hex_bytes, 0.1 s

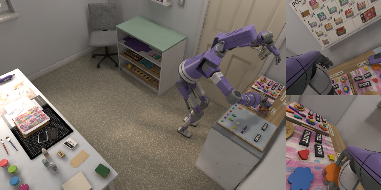R 1083 1397 1186, 8 100 2, 96 -8 27, 28, tips 16 18 107, 16 76 108, 6 45 62, -10 43 55. L 1086 1041 1419, 0 100 0, -84 0 54, 96, tips 15 12 123, 21 -106 124, 4 -106 125, -13 -107 122. Base. Camera 1440, 1 72 70, 100 -1 0

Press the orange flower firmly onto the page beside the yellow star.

8027FD826800800800DE6800800800800800800800800800800800800800800800800800800000800800800800800800800800800800800800800800800
